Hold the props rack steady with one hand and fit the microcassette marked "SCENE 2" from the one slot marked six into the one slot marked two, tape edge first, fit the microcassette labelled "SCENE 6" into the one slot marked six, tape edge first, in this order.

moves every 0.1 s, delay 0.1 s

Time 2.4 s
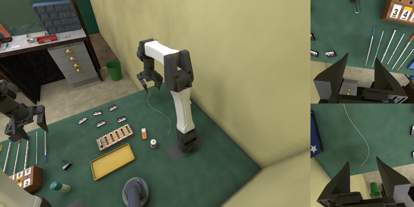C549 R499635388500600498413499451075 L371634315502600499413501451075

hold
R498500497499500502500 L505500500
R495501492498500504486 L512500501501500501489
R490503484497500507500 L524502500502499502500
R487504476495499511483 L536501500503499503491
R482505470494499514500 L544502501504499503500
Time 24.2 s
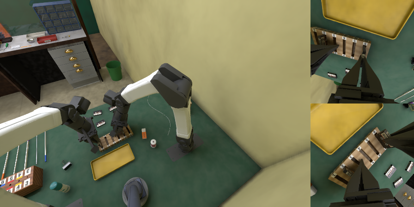C549 R449656324463590478408461494000 L432653315509599512419514443007

R519526502 L500506489491501504500
L500507491490501505500
L501508493489501506500
L500509496490500506500
L500510499491500506500
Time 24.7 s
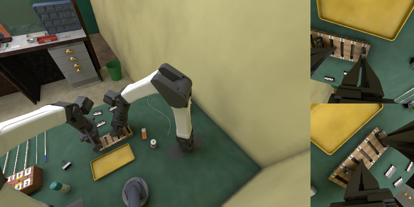C549 R449656324463590478408461494000 L433655315503600505418506443007

L499509501493500506500
L499508502494500506500
hold
hold
hold
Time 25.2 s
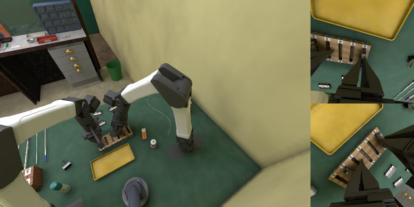C549 R449656324463590478408461494000 L433656316498600497418496443007

R521527502504500488500 L498509500499500502515
R523528502504500487500 L497510499
L498509499498500502500
R521526502504500488500 L499505498498500502500
R513515502503500492500 L499495500500500501500
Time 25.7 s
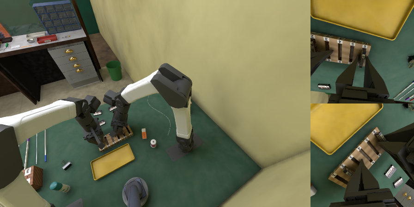C549 R449656324463590478408461494000 L433657316497600497418496443022

R504502501503500497500 L499487501501500500500
R501490500501500500500 L499479501502500499500
R500479500500501501500 L498473500503500498524
R500468504500501503500 L493468498
R501461508501500505500 L487465495503500498540
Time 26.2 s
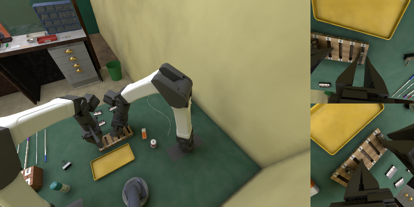C549 R450653324464590477408462495000 L432651315498600496418497443035

R508461512501500505500 L483466491503500498526
R516463516501500503540 L482468489503500498511
R521467518500500502540 L485475490502500498500
R522470518500500502540 L490481493502500498500
R519477514501500502524 L495488497
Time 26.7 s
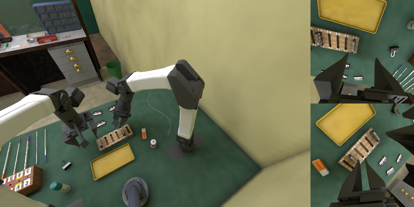C549 R457638331461589478409459495037 L424638310500600499418499442075

R514483509
R508488505
hold
hold
hold
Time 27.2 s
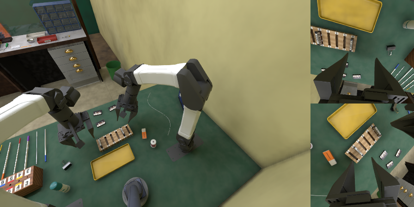C549 R462633334461589479409459495050 L423637309500600499418500442075

R499494501
hold
hold
hold
hold
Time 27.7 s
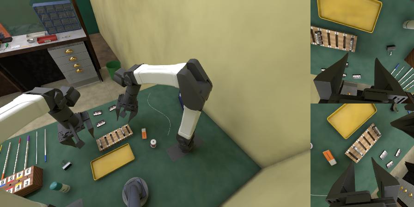C549 R462633334460589479409459495050 L423637309500600499418500442075

hold
hold
hold
hold
hold
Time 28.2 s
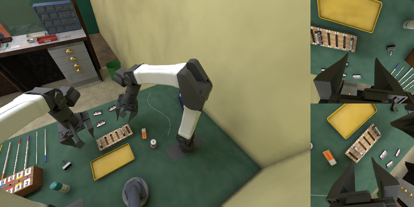C549 R462633334460589479409459495050 L423637309500600499418500442075

done
